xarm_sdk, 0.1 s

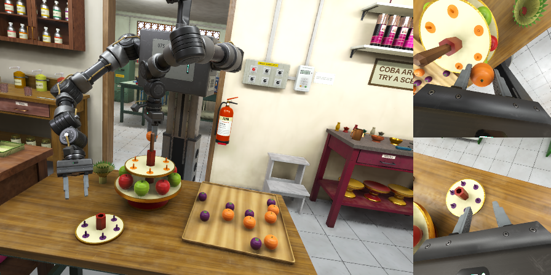R 605 -119 100, 48 47 -74, 70 -72 0, 47. L 306 2 254, 0 0 -100, -70 -71 0, 45. Base. Camera 1208 440 578, -94 -20 -29, -25 96 13
right.set_servo_cartesian([604.5, -118.7, 99.8, -179.9, -41.9, 44.0])
right.set_gripper_position(360)
left.set_servo_cartesian([306.4, 1.9, 254.5, 179.9, 0.2, -44.4])
left.set_gripper_position(351)
base.move(0.0, 0.0, 0.0)

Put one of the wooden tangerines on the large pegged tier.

right.set_servo_cartesian([606.6, -116.5, 96.6, -180.2, -41.9, 44.0])
left.set_servo_cartesian([350.4, -23.6, 252.3, 179.9, -0.1, -45.5])
left.set_gripper_position(275)
base.move(-0.1, 0.0, 0.0)
